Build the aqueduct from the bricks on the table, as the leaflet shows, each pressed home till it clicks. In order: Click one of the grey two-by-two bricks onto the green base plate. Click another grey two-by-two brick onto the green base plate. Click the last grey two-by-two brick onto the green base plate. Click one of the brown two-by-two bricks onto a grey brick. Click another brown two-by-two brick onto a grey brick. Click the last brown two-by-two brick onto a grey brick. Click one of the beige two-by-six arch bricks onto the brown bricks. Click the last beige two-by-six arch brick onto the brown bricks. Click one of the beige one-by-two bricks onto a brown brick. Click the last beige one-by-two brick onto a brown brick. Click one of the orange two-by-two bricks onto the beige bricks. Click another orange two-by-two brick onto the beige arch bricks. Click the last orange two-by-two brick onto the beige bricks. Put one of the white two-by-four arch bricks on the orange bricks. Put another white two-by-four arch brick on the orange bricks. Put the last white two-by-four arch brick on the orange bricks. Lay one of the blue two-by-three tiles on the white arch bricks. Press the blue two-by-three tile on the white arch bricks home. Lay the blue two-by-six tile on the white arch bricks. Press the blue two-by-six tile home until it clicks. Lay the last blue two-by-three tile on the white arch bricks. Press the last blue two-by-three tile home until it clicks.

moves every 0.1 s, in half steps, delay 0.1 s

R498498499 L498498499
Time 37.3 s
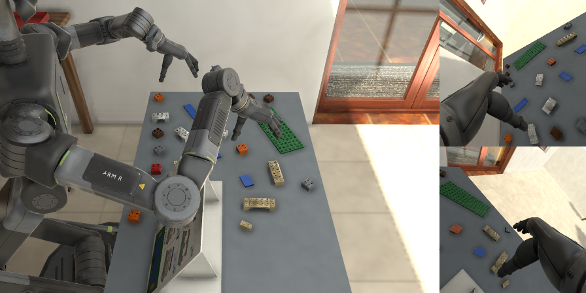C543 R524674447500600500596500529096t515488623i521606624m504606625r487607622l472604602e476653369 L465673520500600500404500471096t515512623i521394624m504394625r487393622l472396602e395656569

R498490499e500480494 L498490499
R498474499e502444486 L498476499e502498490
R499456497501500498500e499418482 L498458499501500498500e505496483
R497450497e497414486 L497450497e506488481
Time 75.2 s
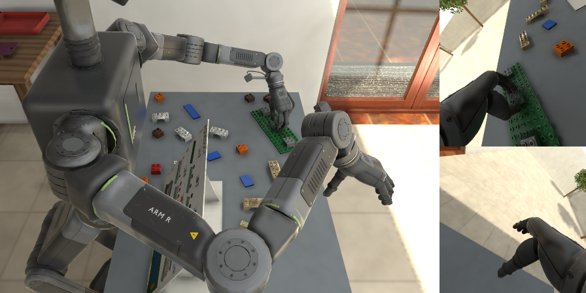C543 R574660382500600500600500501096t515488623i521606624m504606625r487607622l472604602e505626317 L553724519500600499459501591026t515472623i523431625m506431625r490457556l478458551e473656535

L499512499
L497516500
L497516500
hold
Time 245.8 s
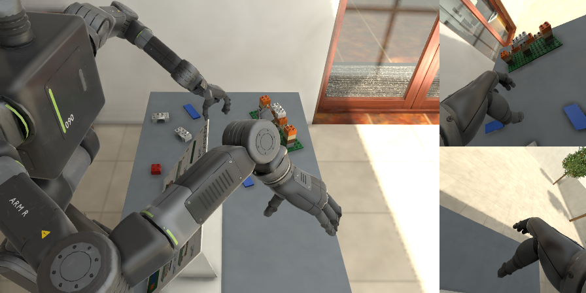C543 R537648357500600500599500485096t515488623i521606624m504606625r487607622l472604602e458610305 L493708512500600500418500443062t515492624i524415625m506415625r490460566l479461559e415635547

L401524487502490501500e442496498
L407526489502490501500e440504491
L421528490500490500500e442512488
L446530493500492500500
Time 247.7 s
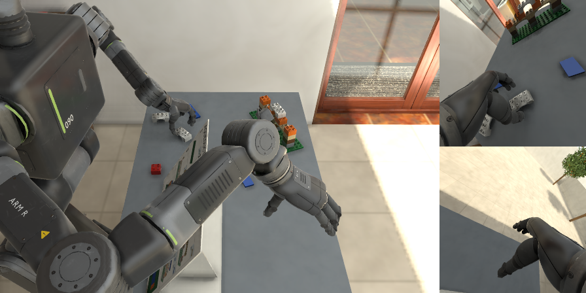C543 R537648357500600500599500485096t515488623i521606624m504606625r487607622l472604602e458610305 L466721509500600500426500433060t515490624i524416625m506416625r490460566l479461559e396639543

L498524499t501486499i499506500m500506499r500499498l500500498
L500514497t500498500i500504500m500504500r500499500l500501500
Lt500498500l500500501
Lt500494499i500504499m500503499r500500501l500500501
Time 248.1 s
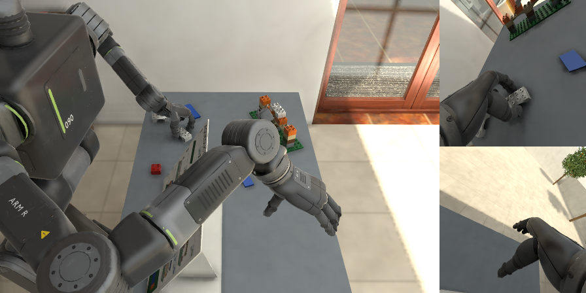C543 R537648357500600500599500485096t515488623i521606624m504606625r487607622l472604602e458610305 L465726509500600500426500433039t515479624i524426625m506425625r490459565l479461559e394643541

Lt501483496i499508498m500507498r500500497l500499498
Lt499500500i500502500m500502500r500501500l501500500
L500498500t499506501i500497501m500502501l500500501
Lt500494499i500503500m500502500r500500501l500500501
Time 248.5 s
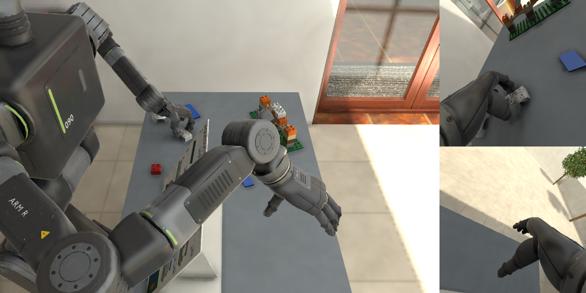C543 R537648357500600500599500485096t515488623i521606624m504606625r487607622l472604602e458610305 L465726509500600500426500433031t515474623i524429625m506428624r490460565l479461559e394643541

L500498500t502479494i499510498m500508497r500500497l500500498
Lt503470490i499515496m500513495
Lt503474491r500500497l501500497
Li498515496m499514495r500500497l501499497
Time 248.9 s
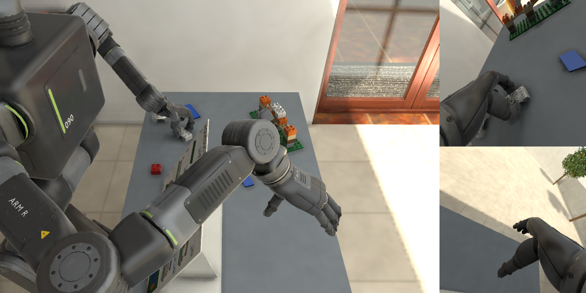C543 R537648357500600500599500485096t515488623i521606624m504606625r487607622l472604602e458610305 L465726509500600500426500433026t515471623i524430625m506430624r490460563l479461558e395643541

Lr500500497
Lt502474491r500500497l500500498
Lm500513496r500500497l500500498
L501500498
